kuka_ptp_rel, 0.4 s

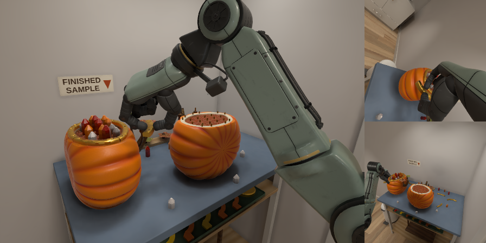R joints -6 8 134 7 -96 -41, 564 68 254, 33 -27 -91, 73 68 6, 3, tips 23 39 128, 25 69 131, 8 54 76, -14 52 67. Torso joints 699. Base. Camera 220 336 414, 64 -70 -31, -73 -68 2

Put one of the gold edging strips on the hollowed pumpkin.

PTP_REL {A1 2.31, A2 0.91, A3 -0.96, A4 -18.28, A5 -1.30, A6 15.13}
GRIP(0.0)
